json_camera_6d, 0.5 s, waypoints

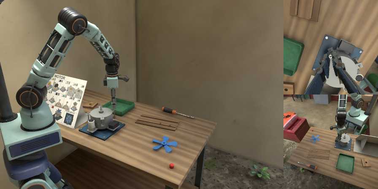R -164 62 1372, 0 92 39, 11 39 -92, 9. Base. Camera 742, 0 -92 -39
{"arm": {"position": [-0.164, 0.062, 1.372], "rotation": [0.993, -0.047, 0.104, 0.114, 0.386, -0.915], "gripper": 0.009}, "base": [0.000, 0.000, 0.000]}

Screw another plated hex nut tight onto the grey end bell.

{"arm": {"position": [-0.166, 0.067, 1.374], "rotation": [0.993, -0.048, 0.109, 0.119, 0.387, -0.914], "gripper": 0.008}, "base": [0.000, -0.001, 0.000]}
